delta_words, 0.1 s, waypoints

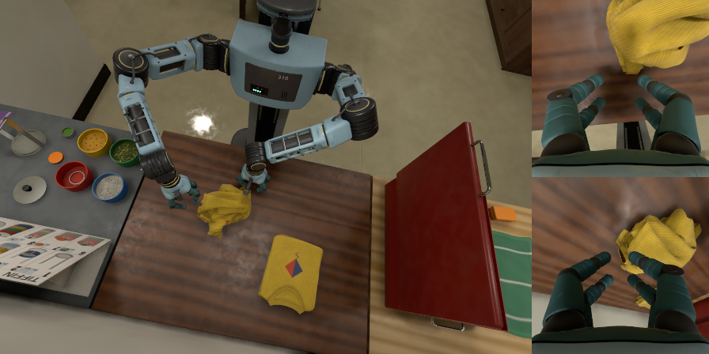R -184 856 256, 19 97 -14, 89 -11 44, 22, tips 19 -20 131, 19 18 131, -19 18 131, -19 -18 131. L 42 893 342, 1 100 0, -94 0 33, 44, tips 19 30 131, 19 -30 131, -19 -30 131, -19 30 131. Base. Camera 1783, 9 92 38, 99 -10 0

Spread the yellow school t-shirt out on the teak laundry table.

R right 3 down 12 near 12 tipnear 5 ccw 17 tipright 3 open 2t500499500i500501500m500501500r500499500 L left 3 down 20 away 5 cw 3 open 1t500500500i500500500m500500500r500500500 B500500500
